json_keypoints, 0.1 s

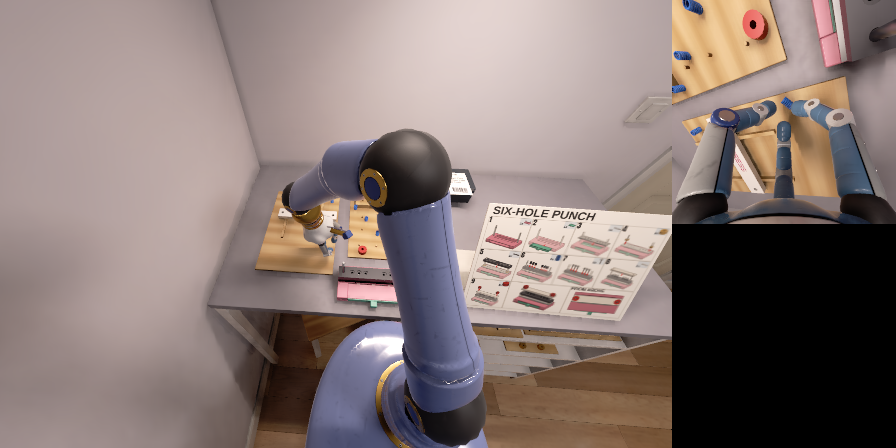R 446 214 57, 18 -23 -96, -62 73 -29, 21, tips 0 -19 147, 16 9 147, -16 9 147. Base. Head 5 52. Camera 15 157 703, 62 5 -78, 8 -100 0
{"arm": {"points": [424.5, 241.2, 171.9, 458.3, 199.1, 62.7, 433.0, 229.1, 51.0], "thumb": [0.0, -18.7, 146.7], "index": [16.1, 9.1, 146.6], "middle": [-15.8, 9.1, 146.8]}, "base": [0.0, 0.0, 0.000], "head": [0.079, 0.902]}

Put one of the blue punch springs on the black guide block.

{"arm": {"points": [445.5, 214.2, 176.7, 465.4, 191.4, 58.8, 438.6, 222.2, 55.5], "middle": [-15.6, 9.8, 146.8]}, "base": [0.0, -0.1, 0.000], "head": [0.079, 0.900]}
